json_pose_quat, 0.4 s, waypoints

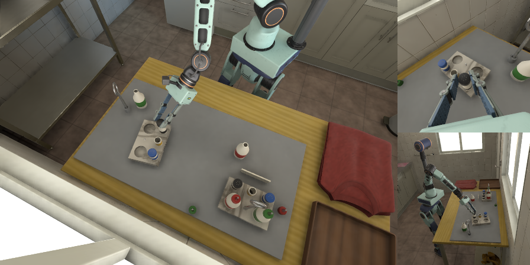R 622 -22 130, 70 -8 -71, -11 -99 0, 33. Base. Camera 792 343 803, -32 -29 -90, -71 71 2
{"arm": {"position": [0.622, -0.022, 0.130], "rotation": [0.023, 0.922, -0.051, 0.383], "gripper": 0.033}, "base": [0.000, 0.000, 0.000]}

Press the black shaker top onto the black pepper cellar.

{"arm": {"position": [0.622, -0.021, 0.119], "rotation": [0.022, 0.922, -0.051, 0.383], "gripper": 0.021}}
